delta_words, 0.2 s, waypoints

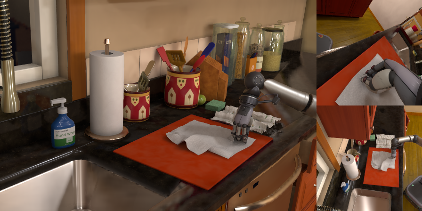R 325 542 1265, 10 98 14, -56 18 -81, 0, tips 17 34 104, 18 45 106, 3 44 105, -11 45 103. Camera 1487, 2 33 95, 100 -5 0

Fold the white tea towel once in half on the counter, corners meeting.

R right 0 open 29t495483501i500517499m500517500r501514500
